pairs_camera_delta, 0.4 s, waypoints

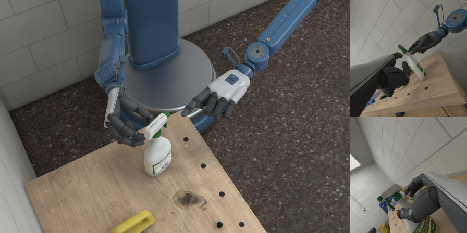R -91 47 1517, 81 54 -23, -55 56 -62, 51, tips 22 29 177, 34 100 178, 9 102 178, -14 57 94, -31 55 85. L 101 5 1656, -40 82 41, 53 -16 83, 0, tips 48 -118 122, 38 -203 138, 8 -51 103, -13 -48 94, -24 -44 114. Camera 1487, -2 -54 -84

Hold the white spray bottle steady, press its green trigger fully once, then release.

R: position x=+25 y=+13 z=-8 rotation rx=+0.6 ry=-0.3 rz=-0.3 grip=-13 thumb thumb_x=-1 thumb_y=+7 thumb_z=+0 index index_x=+0 index_y=-4 index_z=+0 middle middle_x=+0 middle_y=-8 middle_z=+0 ring ring_x=+1 ring_y=+0 ring_z=+0 little little_x=+0 little_y=+0 little_z=+0 | L: position x=+0 y=+0 z=+0 thumb thumb_x=+0 thumb_y=+0 thumb_z=+0 index index_x=+0 index_y=+0 index_z=+0 middle middle_x=+0 middle_y=+0 middle_z=+0 ring ring_x=-1 ring_y=+1 ring_z=+2 little little_x=+6 little_y=-1 little_z=-6
